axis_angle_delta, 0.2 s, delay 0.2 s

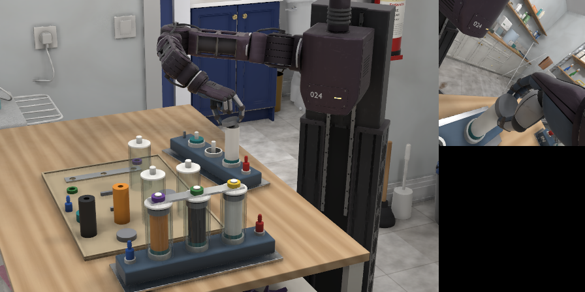R 357 -196 172, -3 29 -96, -11 95 29, 40, tips 13 12 104, 20 64 105, 5 65 105, -9 36 47, -18 35 43. Base. Camera 2026 523 847, -84 -38 -38, -41 91 1

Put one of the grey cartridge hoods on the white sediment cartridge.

position: -0.1 0.7 -0.4; rotation: -1.00 0.07 0.05 1.3; gripper: 2.5; thumb: 0.1 1.6 -0.3; index: -0.1 -0.8 -0.1; middle: 0.0 -0.8 -0.1; ring: 0.0 0.0 0.0; little: 0.0 0.0 0.0
base: 0.0 0.0 0.0
